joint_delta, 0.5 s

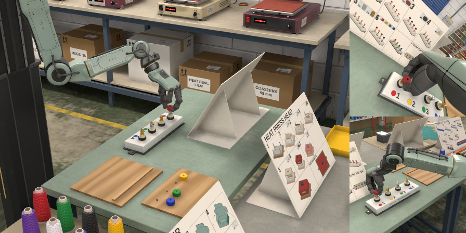R joints -52 3 101 -28 -80 49, 451 340 97, 0 0 -100, 100 3 0, 19, tips 15 37 148, 34 72 150, 8 79 151, -13 51 68. Torso joints 836. Base. Camera 1587 -1248 988, -52 74 -43, 82 57 -2

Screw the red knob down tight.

R501499501501497500514t502492500i499510499m500507499r500498504 B500500500
